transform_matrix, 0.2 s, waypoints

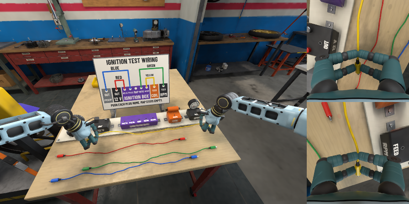R 511 -355 48, 15 17 -97, 96 -27 10, 0, tips 19 -5 107, 19 6 107, -19 11 107, -19 -11 107. L 505 224 68, 12 -26 -96, -96 -26 -6, 0, tips 19 6 108, 19 -6 108, -19 -11 108, -19 12 108. Base. Camera 138 -13 593, 75 -11 -65, -15 -99 0
right matrix: 0.241 0.959 0.151 0.511 0.949 -0.265 0.169 -0.355 0.202 0.103 -0.974 0.048; gripper: 0.000; thumb: 0.019 -0.005 0.107; index: 0.019 0.006 0.107; middle: -0.019 0.011 0.107; ring: -0.019 -0.011 0.107
left matrix: 0.234 -0.964 0.125 0.505 -0.931 -0.259 -0.257 0.224 0.280 -0.056 -0.958 0.068; gripper: 0.000; thumb: 0.019 0.006 0.108; index: 0.019 -0.006 0.108; middle: -0.019 -0.011 0.108; ring: -0.019 0.012 0.108
base: 0.000 0.000 0.000

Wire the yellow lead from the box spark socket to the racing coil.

right matrix: 0.271 0.927 0.260 0.512 0.905 -0.337 0.260 -0.353 0.329 0.165 -0.930 0.066; thumb: 0.019 0.002 0.102; index: 0.019 -0.006 0.098; middle: -0.019 0.000 0.099; ring: -0.019 0.001 0.099
left matrix: 0.249 -0.943 0.220 0.508 -0.855 -0.321 -0.407 0.217 0.454 -0.087 -0.887 0.093; thumb: 0.019 -0.002 0.102; index: 0.019 0.006 0.098; middle: -0.019 0.001 0.099; ring: -0.019 -0.001 0.099
